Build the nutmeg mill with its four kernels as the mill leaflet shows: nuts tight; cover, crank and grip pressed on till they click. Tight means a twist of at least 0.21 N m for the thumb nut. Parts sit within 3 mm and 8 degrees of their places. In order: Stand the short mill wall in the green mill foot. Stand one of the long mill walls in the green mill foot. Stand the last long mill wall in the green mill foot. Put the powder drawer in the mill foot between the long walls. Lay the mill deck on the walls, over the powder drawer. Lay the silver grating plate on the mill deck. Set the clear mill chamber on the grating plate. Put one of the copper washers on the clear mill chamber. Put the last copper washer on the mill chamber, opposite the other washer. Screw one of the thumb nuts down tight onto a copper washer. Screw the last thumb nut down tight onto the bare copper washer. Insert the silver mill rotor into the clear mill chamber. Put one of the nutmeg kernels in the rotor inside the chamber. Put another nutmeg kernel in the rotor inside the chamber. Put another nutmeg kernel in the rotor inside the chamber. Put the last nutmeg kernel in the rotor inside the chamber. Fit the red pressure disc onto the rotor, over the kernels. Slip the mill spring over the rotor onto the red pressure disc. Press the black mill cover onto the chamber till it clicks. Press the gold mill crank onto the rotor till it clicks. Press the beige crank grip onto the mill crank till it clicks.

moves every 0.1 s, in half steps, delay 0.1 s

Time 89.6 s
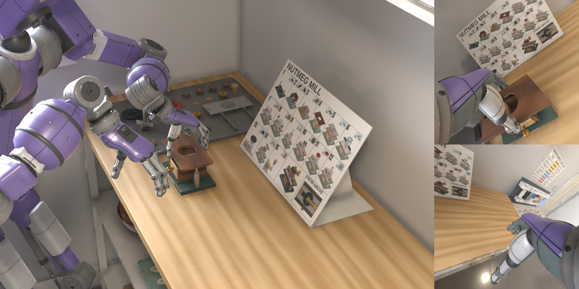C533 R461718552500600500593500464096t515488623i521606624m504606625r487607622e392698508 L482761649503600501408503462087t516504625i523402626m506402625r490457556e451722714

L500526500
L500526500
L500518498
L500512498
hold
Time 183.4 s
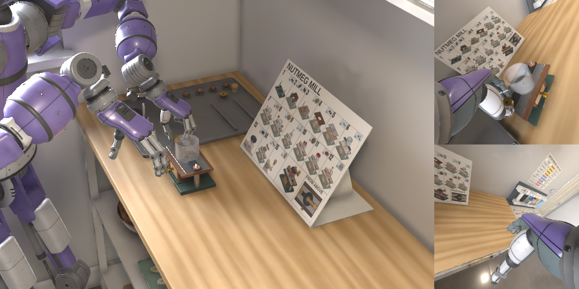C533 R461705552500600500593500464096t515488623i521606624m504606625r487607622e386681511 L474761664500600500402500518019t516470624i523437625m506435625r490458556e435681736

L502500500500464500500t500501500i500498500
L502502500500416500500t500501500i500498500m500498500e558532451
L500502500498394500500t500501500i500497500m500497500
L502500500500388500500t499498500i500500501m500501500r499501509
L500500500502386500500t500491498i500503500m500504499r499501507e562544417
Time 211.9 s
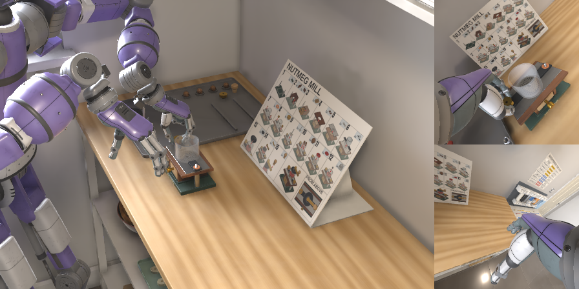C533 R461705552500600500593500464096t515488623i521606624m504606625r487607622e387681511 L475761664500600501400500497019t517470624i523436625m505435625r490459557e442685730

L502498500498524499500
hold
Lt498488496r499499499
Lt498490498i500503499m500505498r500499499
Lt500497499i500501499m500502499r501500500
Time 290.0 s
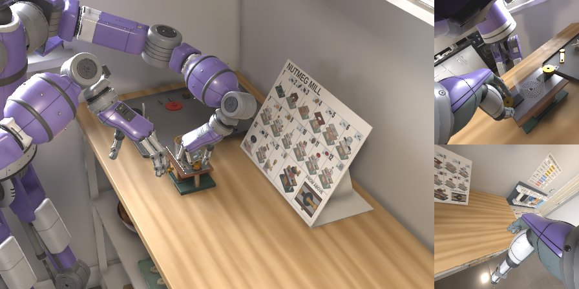C533 R461705552500600500593500464096t515488623i521606624m504606625r487607622e386681511 L488762634494599515593500537026t515474625i523433625m505433624r490460559e465695680

L505498503500386498500t500495500m501501501r500500507
L503500503498386499500t500494500i500503501m501503501e467500617
L501500506498390500500t500501500i500503500m501504500
L501498504498402500500t500498500i500499500m500501500
L500498502498424499500t501493498i500501499m500504498
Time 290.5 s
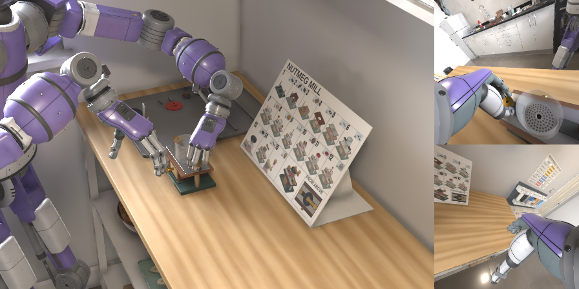C533 R461705552500600500593500464096t515488623i521606624m504606625r487607622e386681511 L489761634484599504520499598024t515473625i524434625m507434626r490460566e457695707

L500500502498466499500t501486497i500504499m499505498r500500497
L500500500498510500500t502484495i499506498m499507497
L500500498500560500500t503488497i499505499m500506498r500500497
L499500496500596500500t502491498m500505498r500500497e542506410
L497500495500614502500t501490498
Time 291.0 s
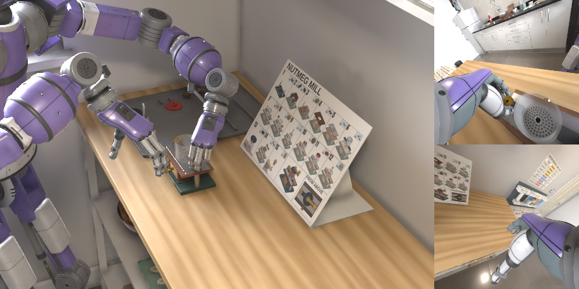C533 R461705552500600500593500464096t515488623i521606624m504606625r487607622e386681511 L489761634486599507543500590020t515470624i523434625m506435625r490460562e460696701

L495500497500616500500t501488497i500506499r500500497
L495500497502618500500t501486496i500506498m500505498r500499497
L494500499502618500500t501485495e520486394
L494500499502618500500i499506498r500499498
L494500501502610500500m500504499r500499498
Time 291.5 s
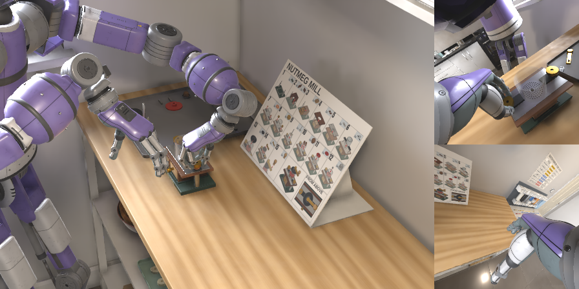C533 R461705552500600500593500464096t515488623i521606624m504606625r487607622e386681511 L489762633499599514600500504020t515471624i524436625m506437624r490459558e466694673

L497498503504570499500
hold
L499500502502504500500
Lt500484496r500499499
hold
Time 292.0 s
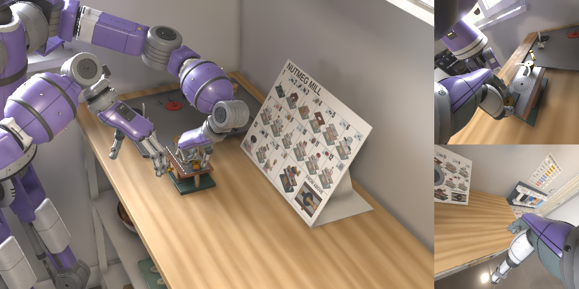C533 R461705552500600500593500464096t515488623i521606624m504606625r487607622e386681511 L489761633504599515596500473020t515471624i523436625m506437625r490458556e466694669

L499500502502502500500t500488497i499504499m500503499
L499500502502510500500t500496499i500501500m500501500r500500501
L499500502500510500500t501500500i500499500m500499500r500501501
L499500502500468498500t500501500i500499500m500499500
L502500501500418498500t500501500i500498500m500498500e500504535
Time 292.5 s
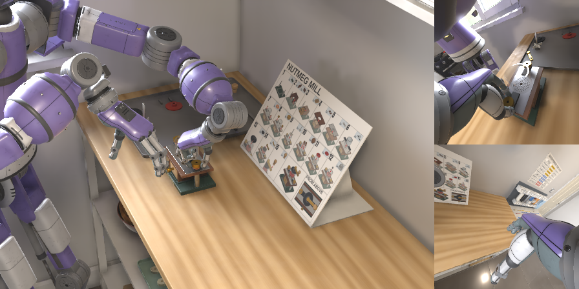C533 R461705552500600500593500464096t515488623i521606624m504606625r487607622e386681511 L488761633503599515598500479023t515474625i523435625m506436625r490458556e466694670

L503502503500394500500t500501499i500497500m500497500
L505502505500388500500i500499500
L503500503500388500500e487508598
L503498503500388500500t500497500m500502500r500502510
L503500503500388500500t500496500i500503500m500504500
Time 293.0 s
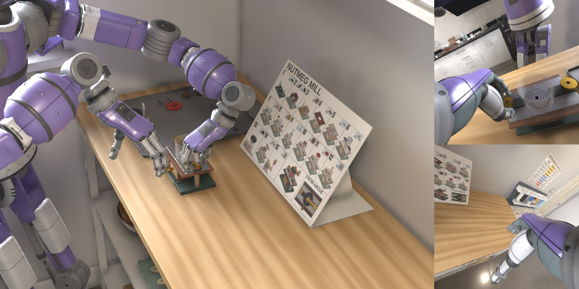C533 R461705552500600500593500464096t515488623i521606624m504606625r487607622e386681511 L489762634489599512571499571026t515474624i523433625m506433625r490459559e463696691

L503500503498388500500t500496500e460494615
L501498504498402499500t500501500i500503500m500499500
L501498504498422500500t501497500i500499500m500501500
L500498500498466500500t502492498i500502499m500504498r500500498
L502500500498510500500t502486496i499505498m500507497r500500497
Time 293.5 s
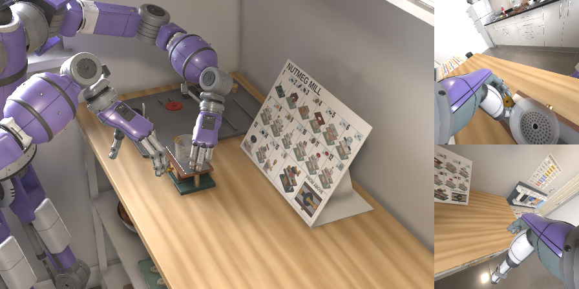C533 R461705552500600500593500464096t515488623i521606624m504606625r487607622e386681511 L489761634484599502504499600023t514472624i524434625m506434626r490460566e456694710

L501502498500560500500t501489497i499505499r500500497
L499500496500598500500t500492498i499504499m500505498r500500497
L499500496500614500500t499491498m500506498r500500497e543502389
L497500497500618500500t499490497i500505499r500500497
L495500497500618500500t499488497i500505499m500507498r500500497
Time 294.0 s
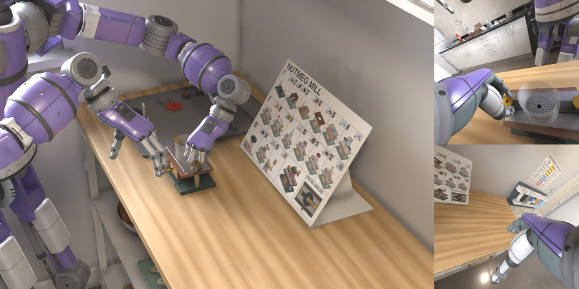C533 R461705552500600500593500464096t515488623i521606624m504606625r487607622e387681511 L489762634489599511569500572020t516470624i523435625m506435625r490460561e462696695

L495500497502618500500r500499497e517488393
L496500499502618500500t499487496m500506498r500499497
L496498499502612500500
L496500499502570501500
L498500500502526500500r500499499
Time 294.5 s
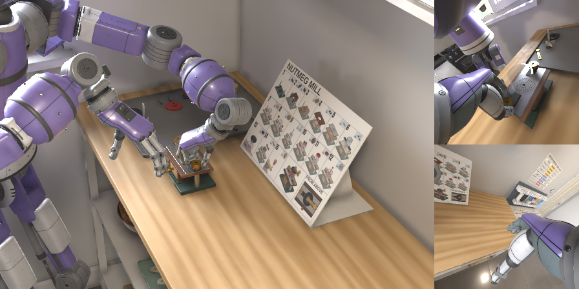C533 R461705552500600500593500464096t515488623i521606624m504606625r487607622e386681511 L489762634503599515597500476020t516471624i524436625m506436625r490459557e466694669

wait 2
Lt499490497i499503499m500504498r500499500
Lt500497500i500501500m500501500r499500500
Lt500501500i500499500m500499500r500501500
Lt500501500m500499500r500501500
Lt500501500i500498500m500498500
L500500500t500501500i500498500m500498500
hold
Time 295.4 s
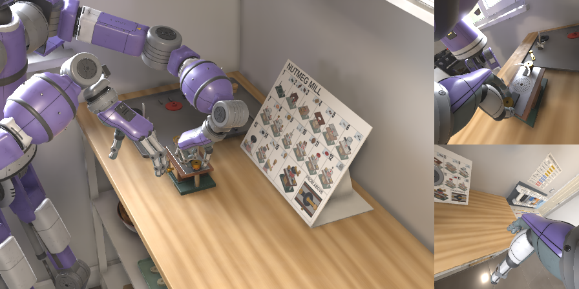C533 R461705552500600500593500464096t515488623i521606624m504606625r487607622e386681511 L489761634504599515596500473025t516474624i524434625m506434625r490458556e466694669

hold
L500500500500492500500
L500500500500456500500
L502502500500418500500e499504537
L504500501500402500500
L505498503500398500500m500499500r500500501
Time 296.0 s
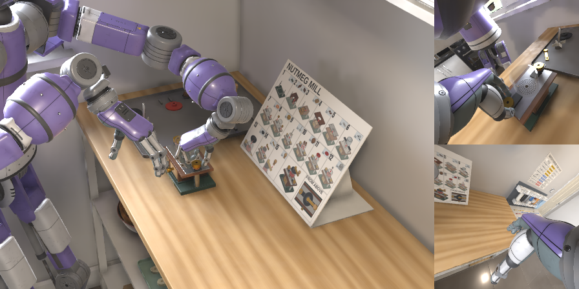C533 R461705552500600500593500464096t515488623i521606624m504606625r487607622e386681511 L488762634498599516599500514026t516475624i524434625m506433625r490458556e466695676

L503500503500394500500i500499500r500501505
L503500503498394500500t499497500i500501501m500502500r500501510e477502607
L503500503498394500500t499495500i500503501m500504500r500501508
L501498504498398500500t500495500i500504500m500504500
L501498504498408499500t500498500i500501500m500501500
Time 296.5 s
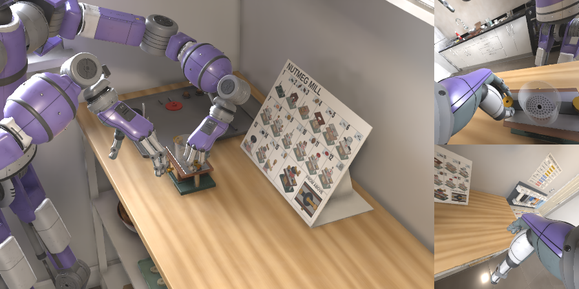C533 R461705552500600500593500464096t515488623i521606624m504606625r487607622e386681511 L489762634486599509552499585023t515472624i524434626m506434625r490460565e461696698

L499498502498428499500t502493498i499502499m500502499r500500499
L500498500498466499500t503488496i499505498m500505497r500500497
L500500500498510500500t502487496i499506498m500507497e506496492
L501500498500560500500t502490497m500508497r500500497
L501500496500598500500t501492498i500504499m500506498r500500497
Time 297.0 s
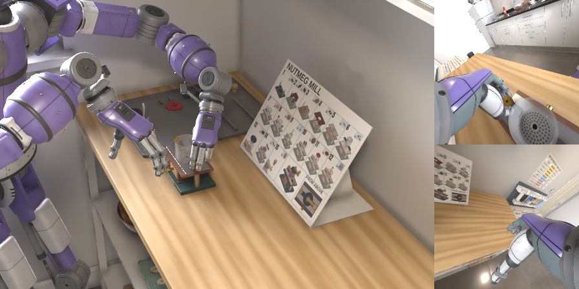C533 R461705552500600500593500464096t515488623i521606624m504606625r487607622e386681511 L489762634484599503515500599020t516469624i524435625m506434625r490460563e457695707

L499500496500614500500t499492498i499505499
L497500497500618500500t498490497m500506498r500499497e537496380
L495498497502618500500t497488497i499506499
L495498497502616500500t497487496i500506498r500499497
L496500499502618500500
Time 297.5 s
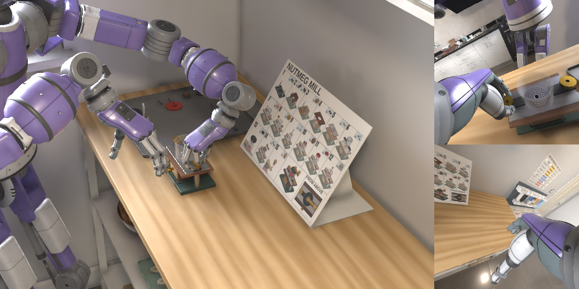C533 R461705552500600500593500464096t515488623i521606624m504606625r487607622e386681511 L489762634495599514593500536019t518470624i523436625m506436625r490459559e465695678

L496498499502610500500t496486496r500499498e507484436
L496498501502568501500t495487496i499505499
L498498500502528501500
Lt492486496r500499499
hold
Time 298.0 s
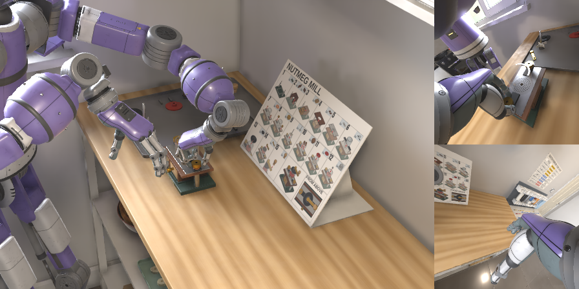C533 R461705552500600500593500464096t515488623i521606624m504606625r487607622e386681511 L489762634503599515596501474019t520471624i524436625m506436624r490458556e466694669

Lt493490497i500504499m500503499
Lt498496499i500501500m500501500
Lt501500500i500499500m500499500r500501501
Lt500501500i500498500m500499500
Lt499502500i500498500m500498500
Lt499502500i500497500m500497500
Lt499503500i500497500m500497500
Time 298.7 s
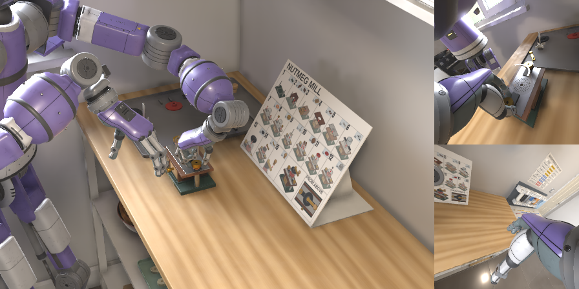C533 R461705552500600500593500464096t515488623i521606624m504606625r487607622e386681511 L488761634504599515596501473024t521473625i524434625m506435625r490458556e466693669

hold
Lt499501500r500500501
Lt497501500i500499500m500499500r500501505
L500500500500492500500t496501500r500502506
L502500500500460498500r500502506
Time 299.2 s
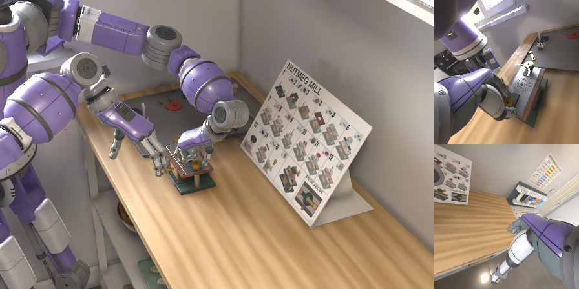C533 R461705552500600500593500464096t515488623i521606624m504606625r487607622e386681511 L488761634503599515597501475030t517476625i524431625m506431625r490459561e466694669

L502502500500426498500t498500500m501499501r500501504
L502502501500410500500r500500503
L503500503500404500500e494506569
L503500503500406500500
L502498501498406500500t499496500i500502500m500504500r500500501
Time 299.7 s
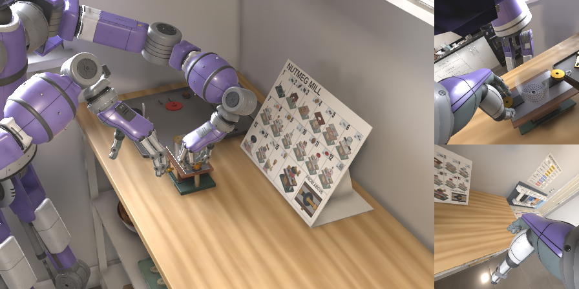C533 R461705552500600500593500464096t515488623i521606624m504606625r487607622e386681511 L489762634494599515590499544031t516476625i524431625m507430626r490460565e465696680

L500500502498404500500t499494500i500505500m500506500e475504599
L501498504498410500500t500494500m500506500
L500498502498444500500t500497500i500505500m500506500
L500500500498480500500t500500499i500505500m500502499
Lt501489497i499504499m499507497r500500499
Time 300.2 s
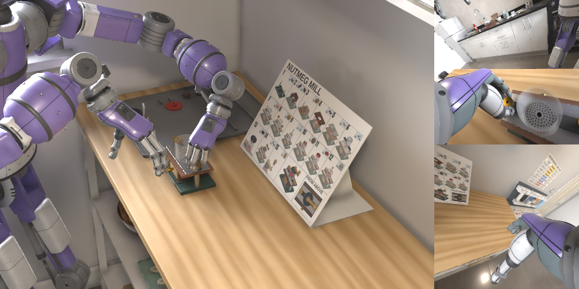C533 R461705552500600500593500464096t515488623i521606624m504606625r487607622e386681511 L488761634485599507541500591022t515472625i524437626m507434627r490460566e459696701

L502502501500504500500t502478493i498507497m499512494r500500497
L502500500500532500500t502477493i498507497
L501500498500558500500t502477492i498509497m499513495r500500497
L501500496500568500500t502476491i499511496m499514494r500500497
L501500496500566500500t500473490i499513496m500515494e522492431
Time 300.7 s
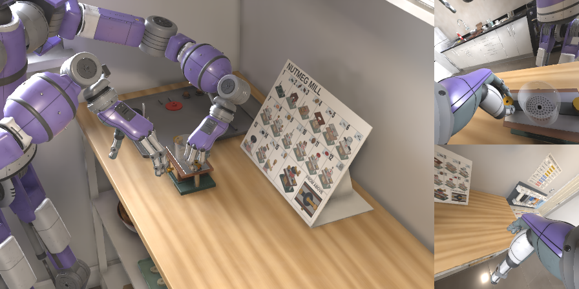C533 R461705552500600500593500464096t515488623i521606624m504606625r487607622e386681511 L489762634488599510565500576018t518469624i523436625m506436625r490460563e462697695

L500498498500558500500t496473490m500513495r500500497
L500498498500552500500t493473489m500511495
L500498500502538500500t492474489r500499497
L500498498502528500500t490475490
hold
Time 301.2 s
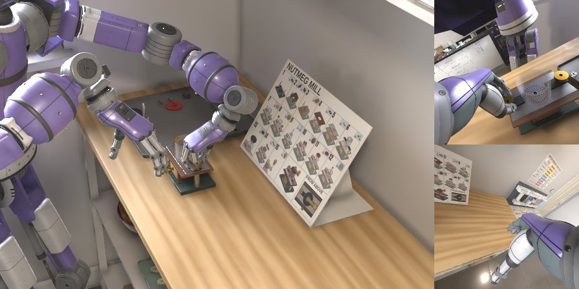C533 R461705552500600500593500464096t515488623i521606624m504606625r487607622e387681511 L489762633493599515592500538017t522468624i524436625m506438625r490459558e465696679

L500498500500506500500t489476490i498513496m500510496r500499498
Lt488477490i498512496
hold
Lt495484494i499509497m500507497r500499500
Lt497494498i500503499m500503499r500500501
